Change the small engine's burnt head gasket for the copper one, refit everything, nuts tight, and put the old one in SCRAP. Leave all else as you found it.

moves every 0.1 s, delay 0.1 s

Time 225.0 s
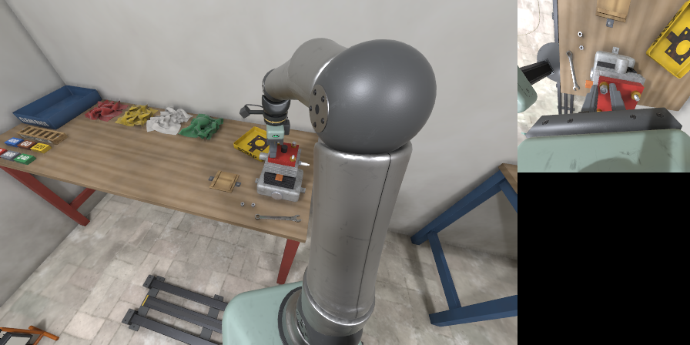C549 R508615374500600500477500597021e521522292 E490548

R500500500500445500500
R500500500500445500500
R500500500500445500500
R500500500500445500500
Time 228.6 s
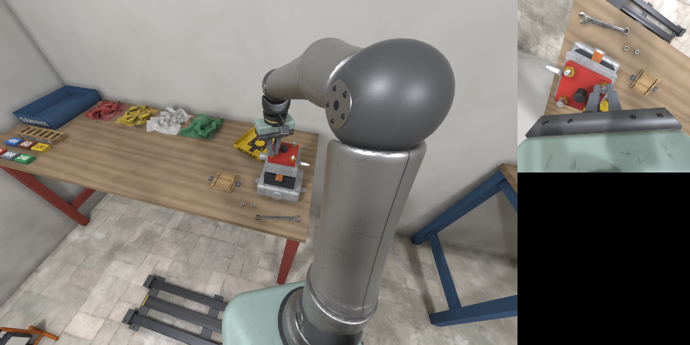C549 R508616375500600500400500493012e524522293 E490548

R500500499500555500500
R500500500500555500500
R500500500500555500500
R500500500500555500500
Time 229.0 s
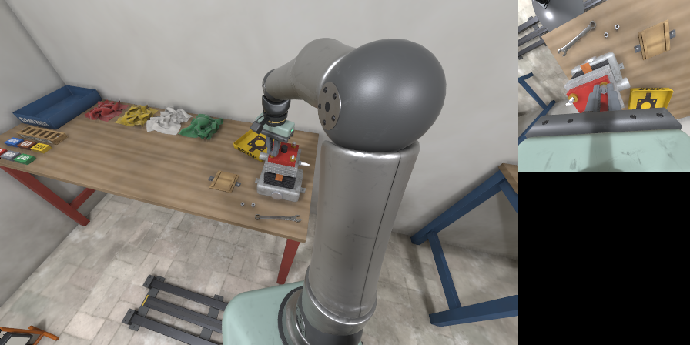C549 R508616375500600500422500562012e523522292 E490548

R499500500500555500500
R499500500500555500500
R499500500500555500500
R500500500500555500500
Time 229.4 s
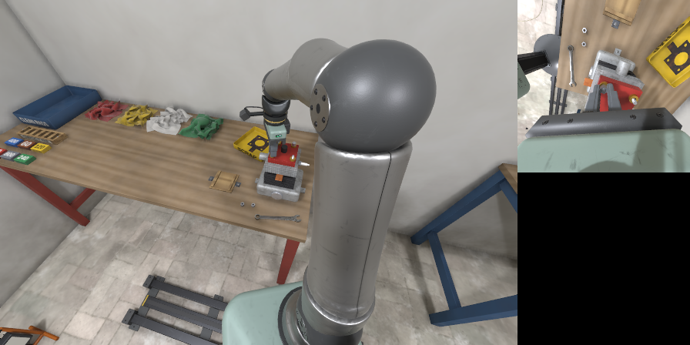C549 R508616374500600500495500600012e521522292 E490548

R499500500500555500500
R499500500501554500500
R499500500501547500500
R500500500500537500510
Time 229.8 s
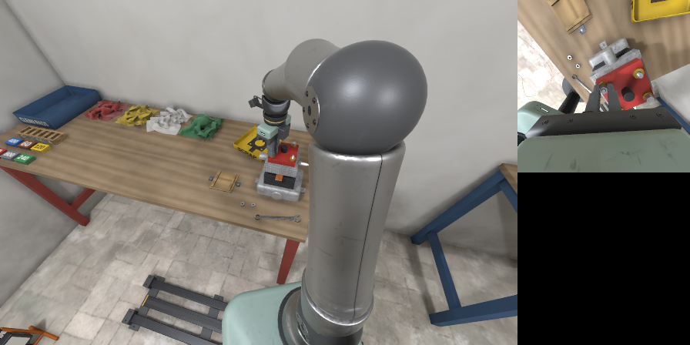C549 R508616374500600500570500571012e519522292 E490548

R500500500500521501509
hold
hold
hold
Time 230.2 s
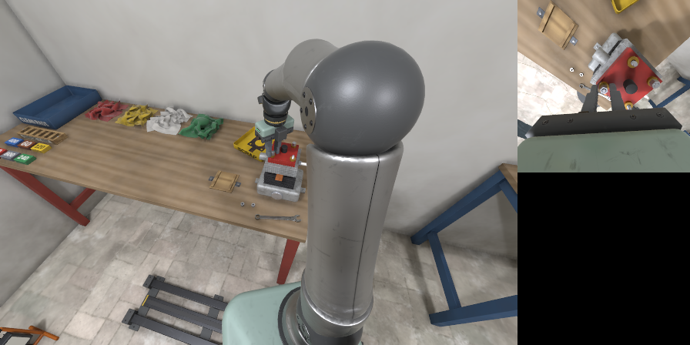C549 R508616374499600500586500550021e518522291 E490548

hold
R500500500500485499500
R500500500500469499500
R500500500500459500500
R500500500500451500500
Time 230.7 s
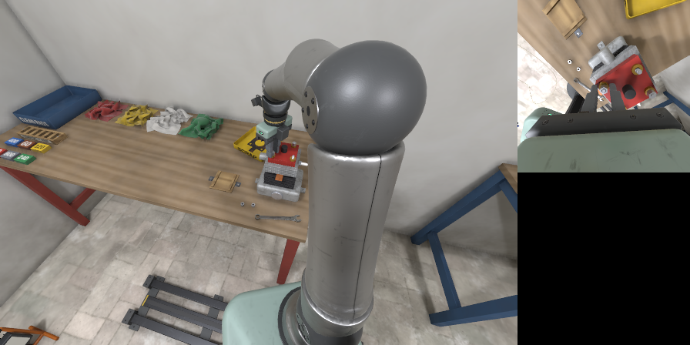C549 R508616374500600500559500580021e519522291 E490548

R500500500500448500500
R500500500500447500500
R500500500500447500500
R500500500500448500500
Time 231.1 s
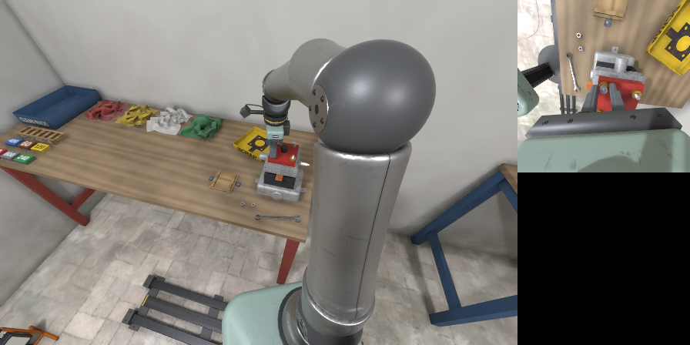C549 R508616374500600500493500600021e521522292 E490548

R500500500500448500500
R500500500500447500500
R500500500500447499500
R500500500500448499500
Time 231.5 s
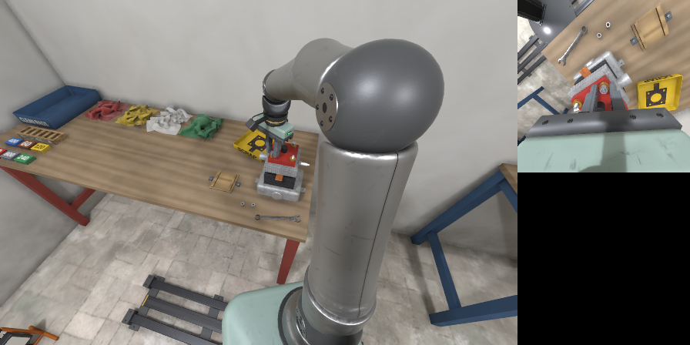C549 R508616374500600500423500563021e522522292 E490548

R500500500499448500500
R500500500499447500500
R500501500500447500500
R500501500500447500500
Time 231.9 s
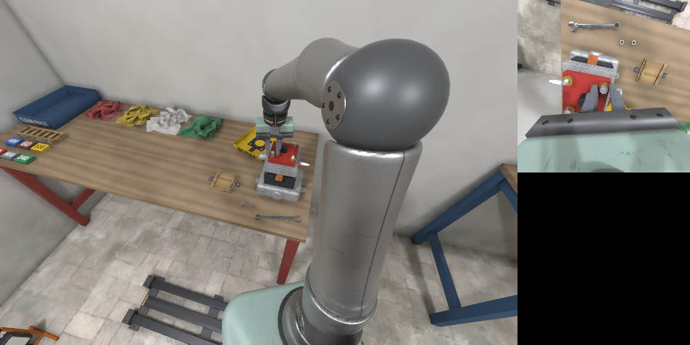C549 R508616374500600500403500477021e524522293 E490548

R500500500500448500500
R500500500500448500500
R500500500500447500500
R500500500500448500500
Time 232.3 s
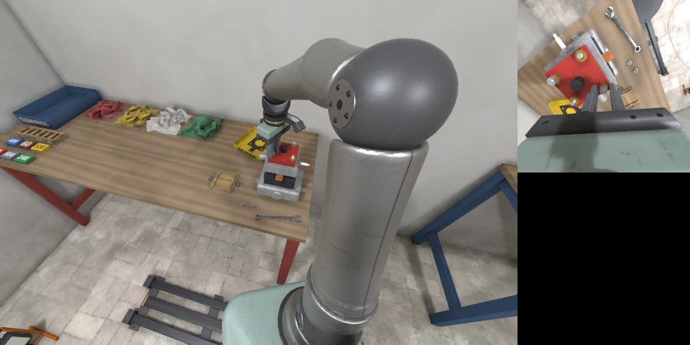C549 R508616374500600500441500419021e526522293 E490548

R500500500500455500500e507501501
R500500500500465500479
R500500500500480500500
hold
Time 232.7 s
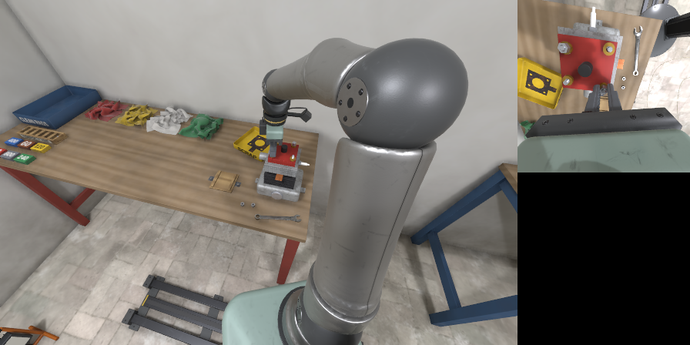C549 R508616374500600500500500400013e528523293 E490548

hold
R500499500500503500500
R500500500500515500500
R500500500500530500500
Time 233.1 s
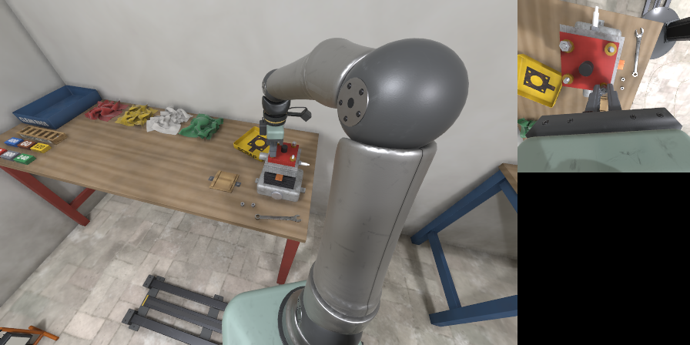C549 R508616374500600500496500400012e528523293 E490548

R500500500500543500500
R500500500500551500500
R500500500500554500500
R500500500500555500500
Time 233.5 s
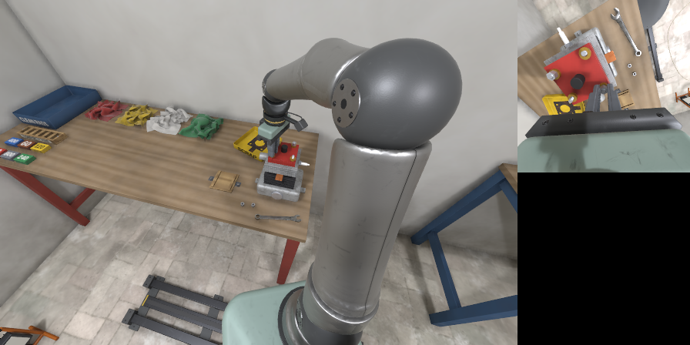C549 R508616374500600500434500425012e527522293 E490548

R500500500500555500500
R500500500500555500500
R500500500500555500500
R500500500500555500500
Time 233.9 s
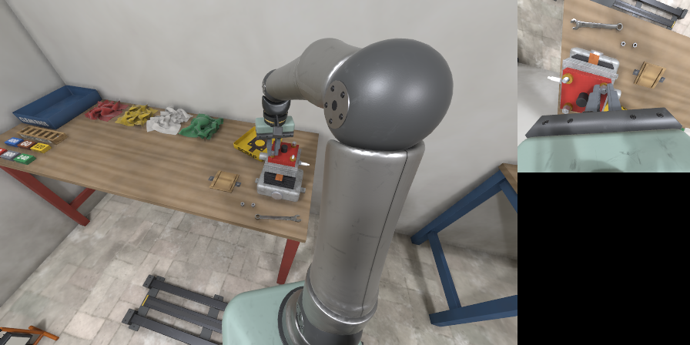C549 R508616374500600500401500511012e524522293 E490548

R500500500500555500500
R500500500500555500500
R500500500500555500500
R500500500500555500500
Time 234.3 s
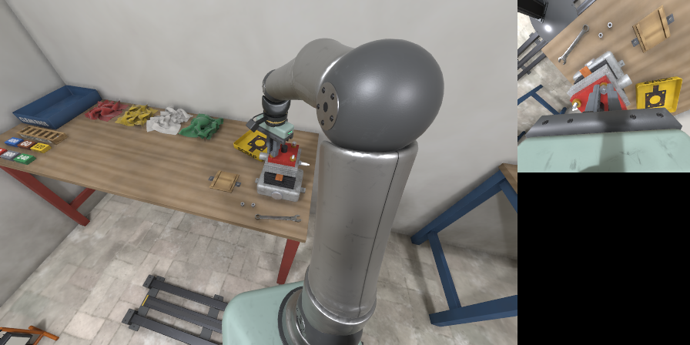C549 R508616374500600500443500582012e522522292 E490548

R500500500500555500500
R500500500500553499500
R500500500500547499500
R500500500500538500511
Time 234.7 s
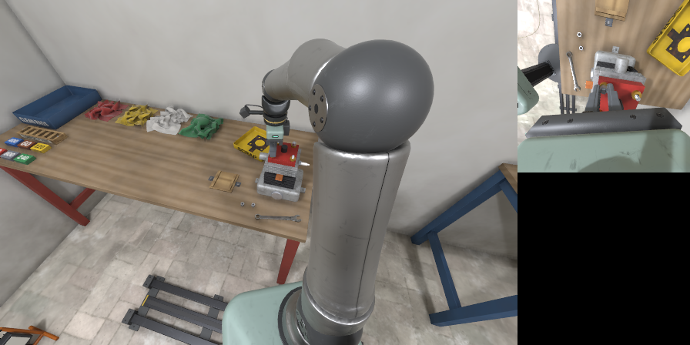C549 R508616374501600500518500598014e520523292 E490548

R500500500500521500500
R500500500500507500500
hold
hold
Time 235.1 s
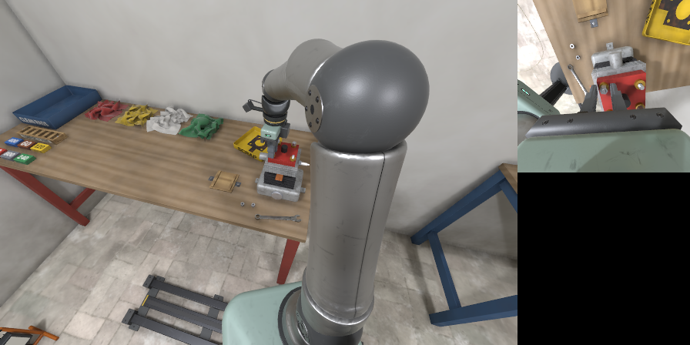C549 R508616374500600499537500593024e520523292 E490548

hold
R500493500
R500486499500499500503
R498480497500494500500
R494479494500487500500
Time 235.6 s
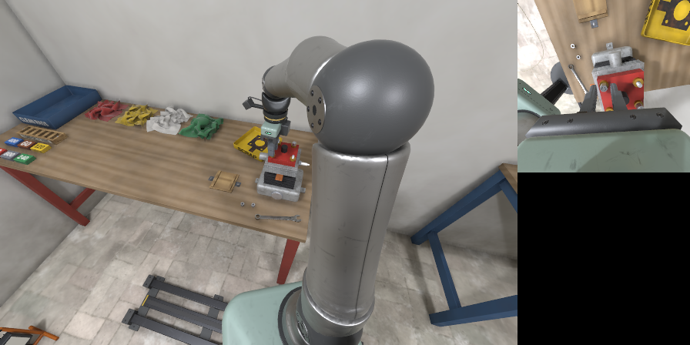C549 R508613374500600500536500593027e520522291 E490548

R485492484500473500500
R477509474500459500500
R473518470500452500500
R474523471500452500500
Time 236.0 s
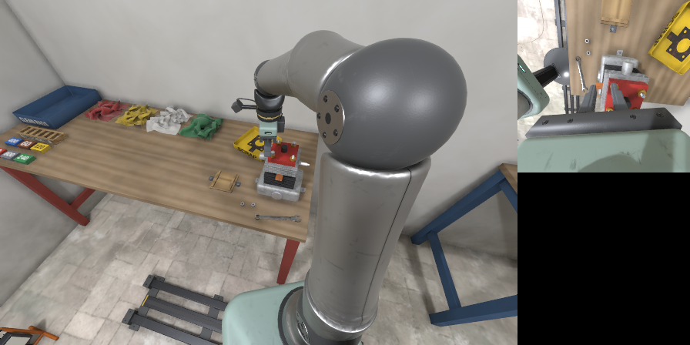C549 R502610367500600500496500600027e521520285 E490548

R478533475500455500500
R483544481500459500500
R490554489500466500500
R496560496499473500500
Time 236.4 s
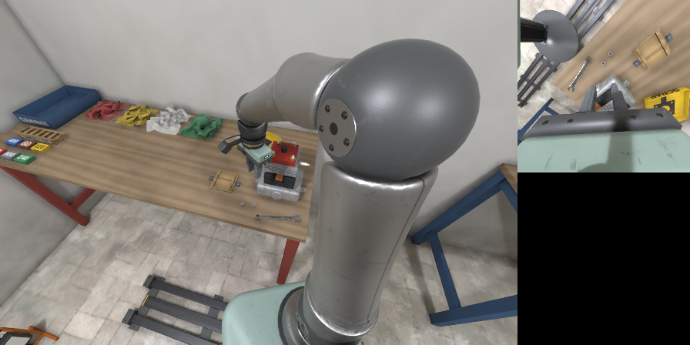C549 R492624357501600501433500574027e520520284 E490548

R500560500499477501500
R500558500500479501500
R500548500501483500500
R500537500501487500500
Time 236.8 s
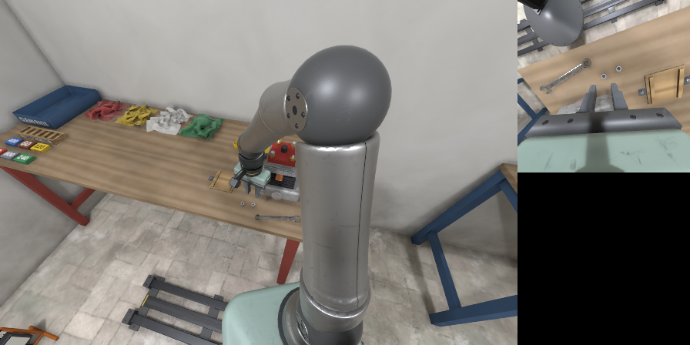C549 R491654355500600500409500541027e514528303 E490548

R500526500500492500500
R500518500500497500500
R500513500
R500510500
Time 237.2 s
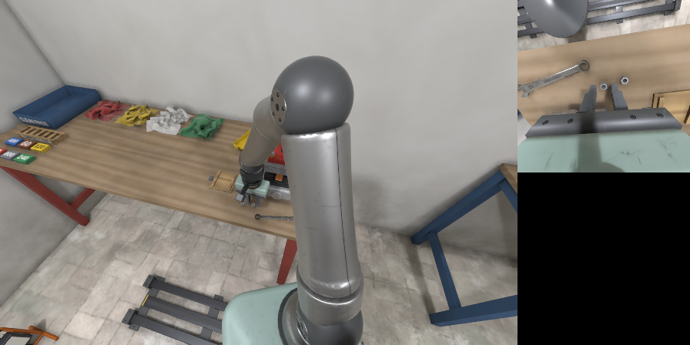C549 R491664355500600500405500531027e512531308 E490548

R500506500
hold
hold
hold
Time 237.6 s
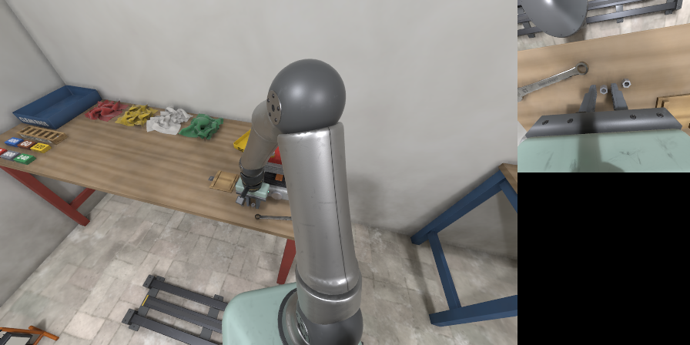C549 R491667355500600500405500531027e511532310 E490548

R500500500500500500473
hold
hold
hold
R500497500
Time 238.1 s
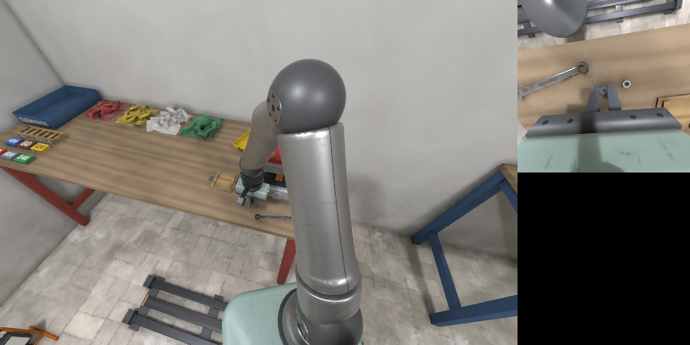C549 R491667355500600500405500531012e511532310 E490548

R500491500
R500480500500496500500e510491488
R500468500500490500500
R501456501500484500500
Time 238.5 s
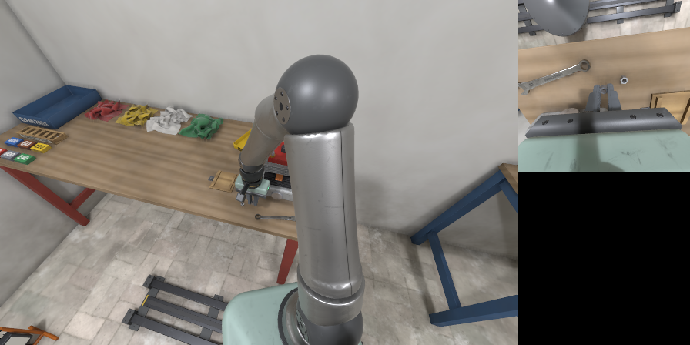C549 R491661355500600501404500527012e513530307 E490548

R500447500500479500500
R500442500499477500500
R501441501499476500500
R504443506500473500500
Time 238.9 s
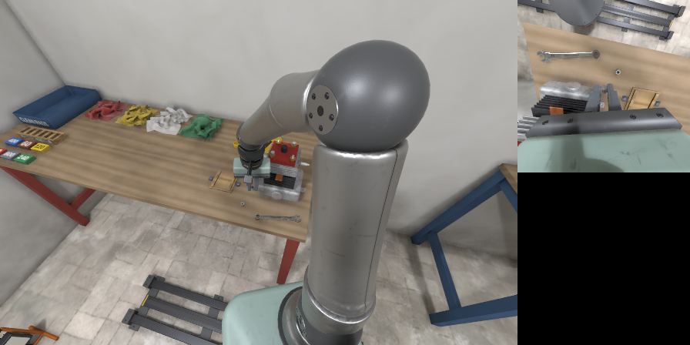C549 R491636356500600500400500494012e520523293 E490548

R508445513500469500500
R512454520500464499500
R515467524500458499500
R518477528499454500500
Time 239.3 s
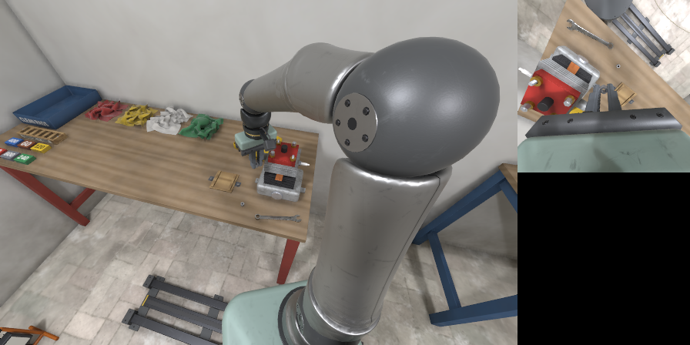C549 R496613363500600501421500439012e524520284 E490548

R521483532500452500500
R523486535501452500500
R524488536500452499500
R524491536500452499500
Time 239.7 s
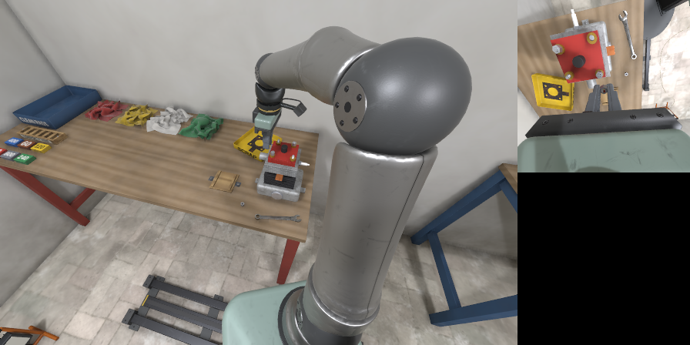C549 R506606378500600500483500401012e527523294 E490548

R521492533500453500500
R517500525501461500500
R511515516501474500500
R505521507500485500500
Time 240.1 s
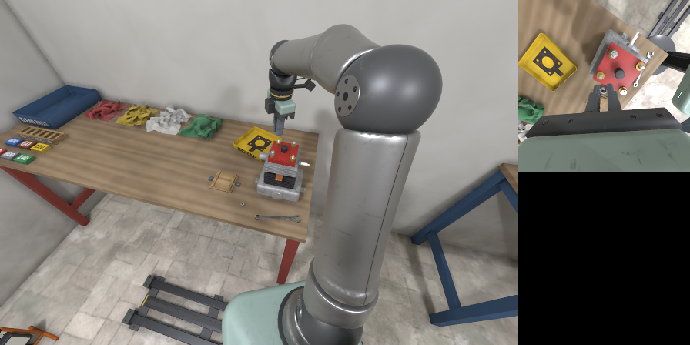C549 R513605389500600500536500407012e531526302 E490548

R501517502500493500500
R499510500
R499504500
R500501500
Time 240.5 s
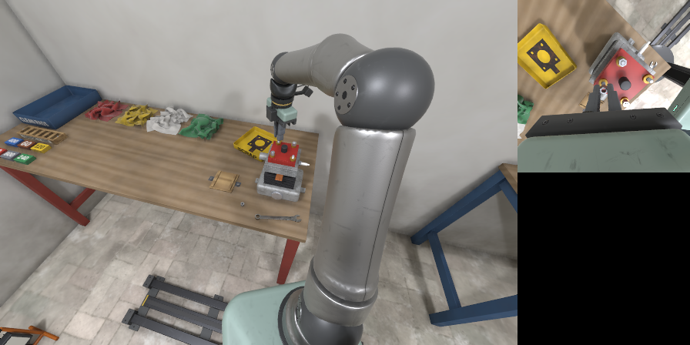C549 R514612390500600500545500411012e532528305 E490548

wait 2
R500501500
R501502500
R501504500
R501505500
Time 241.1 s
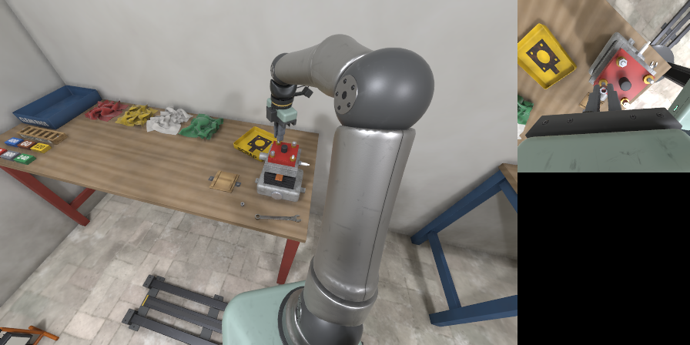C549 R514612390500600500545500411012e532528305 E490548

R500505500
R500505500
R500504500
R500504500
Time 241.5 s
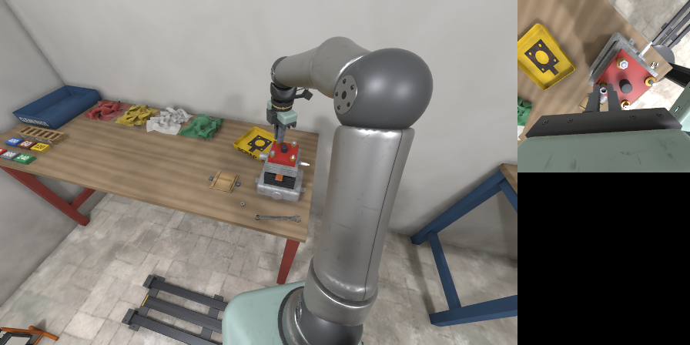C549 R514615390500600500545500411013e532528306 E490548

R500503500
R500500500
hold
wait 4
R500500500500503500500
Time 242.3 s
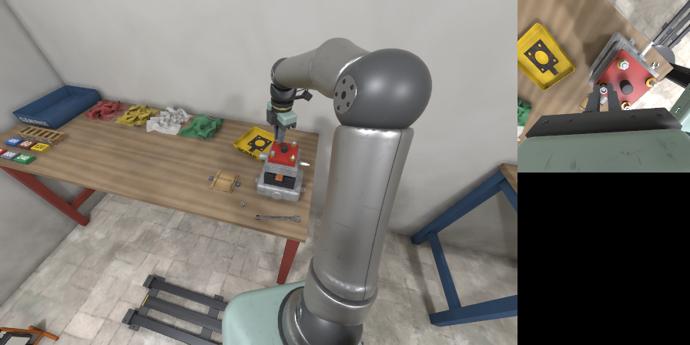C549 R514615390500600500545500411012e532528306 E490548

R500500500500516500500
R500501500500531500500
R500501500500543500500
R500500500500552500500
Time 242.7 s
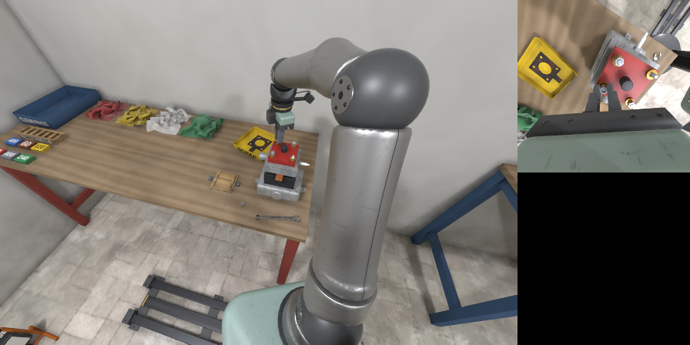C549 R514615390500600500522500402012e531528306 E490548

R500500500500555500500
R500500500500556500500
R500500500500556500500
R500501499500556500500
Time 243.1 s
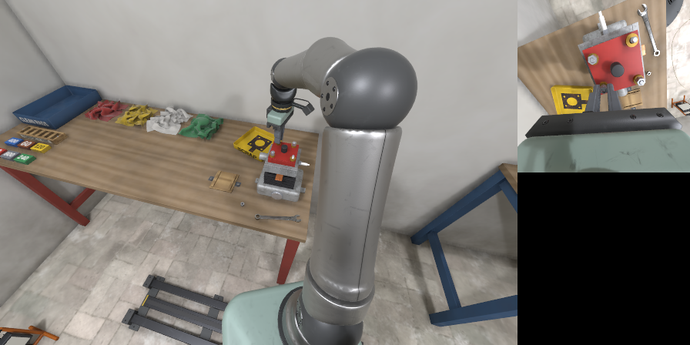C549 R514615390500600500443500418012e527528305 E490548

R500501499500556500500
R500501499500556500500
R500501499500556500500
R500501499500556501500
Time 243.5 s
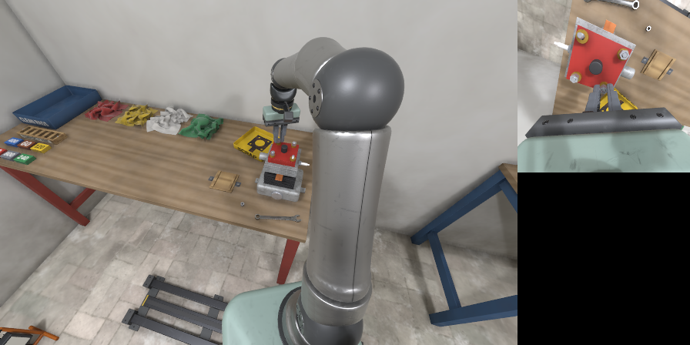C549 R514615390500600500400500501012e522528305 E490548

R500501499500556501500
R500501499499556500500
R500501499499556500500
R500501499500556500500
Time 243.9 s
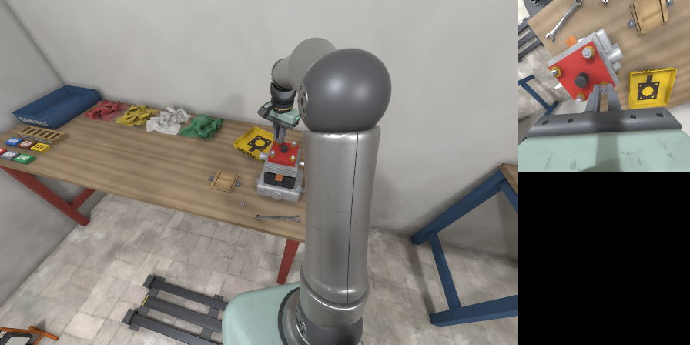C549 R514615390500600500428500570012e520528305 E490548

R500501500500556500500
R500501500500556500500
R500501500500556500500
R500501500500554500500
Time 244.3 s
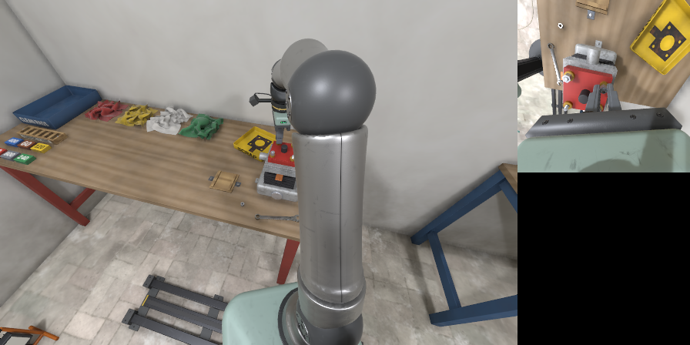C549 R514615390500600500507500600012e516528304 E490548

R500501500500547500500
R500501500500538500510
R500501500500522500509
hold
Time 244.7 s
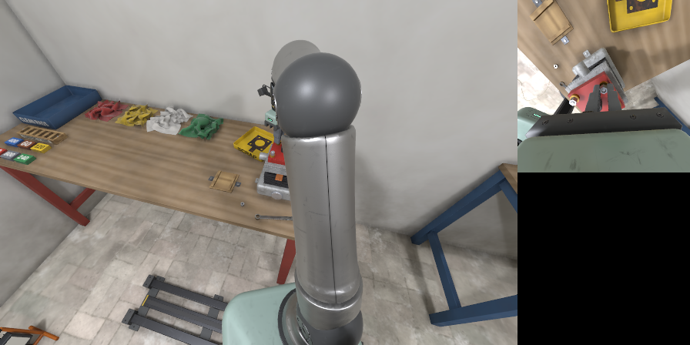C549 R514615390500600500574500568022e512529304 E490548

hold
hold
hold
R500500500500485500500
R500500500500468500500
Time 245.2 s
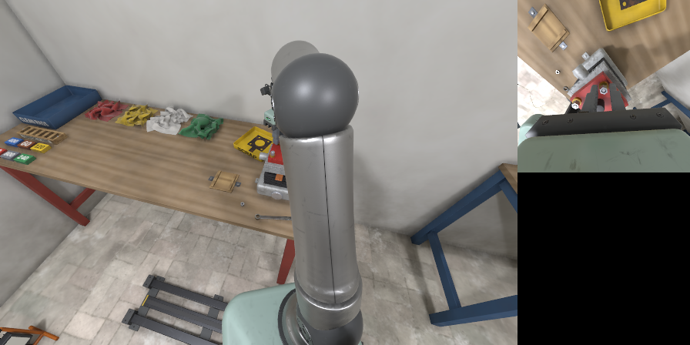C549 R514615390500600500575500566021e512529304 E490548

R500500500500456500500
R500500500500449500500
R500500500500446500500
R500500500500444500500
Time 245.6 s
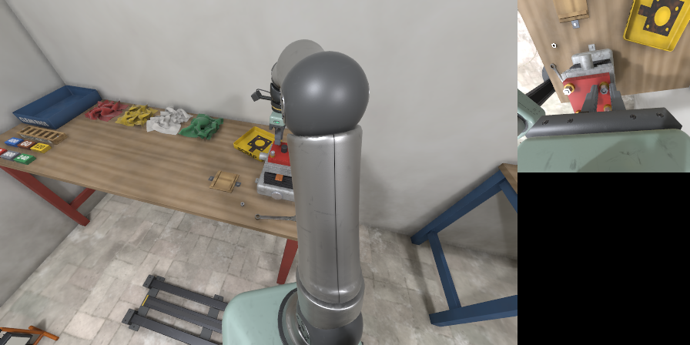C549 R514615390500600500511500599021e516528304 E490548

R500500500500444500500
R500500500500445500500
R500500500500445500500
R500499500500445500500
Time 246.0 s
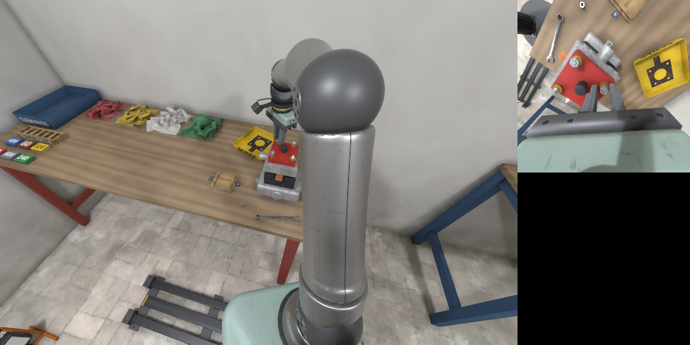C549 R514615390500600500440500580021e519528305 E490548

R500499500500445500500
R500500500500445500500
R500500500500445500500
R500500500500445500500
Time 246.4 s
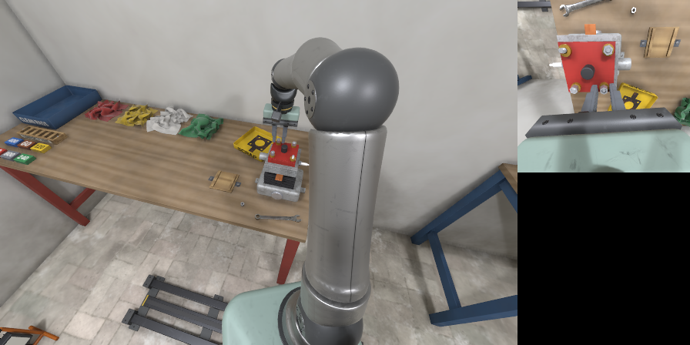C549 R514615390500600500400500508021e523528305 E490548

R500500500500445500500
R500500500500445500500
R500500500500445500500
R500500500500445500500
